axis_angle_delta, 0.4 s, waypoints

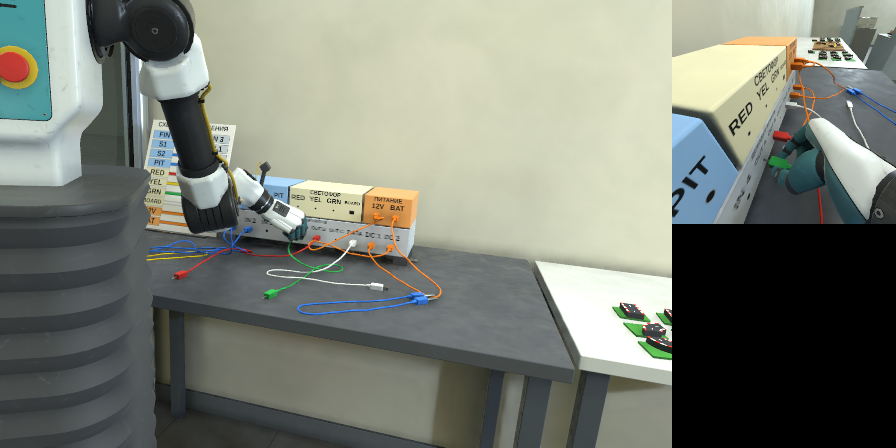R 501 -491 62, 51 -33 -80, -54 -84 0, 4, tips 17 32 124, 16 58 125, 7 45 62, -10 43 56, -22 42 51. Base. Camera -746 -254 395, 94 -26 -23, -25 -97 6

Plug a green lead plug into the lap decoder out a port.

position: 0.3 -0.2 0.1; rotation: -0.17 -0.04 -0.98 2.5; gripper: 0.0; thumb: 0.2 1.5 -0.5; index: 0.2 -1.5 -0.5; middle: 0.0 0.0 0.0; ring: 0.0 0.0 0.0; little: 0.0 0.0 0.0
base: 0.0 0.0 0.0
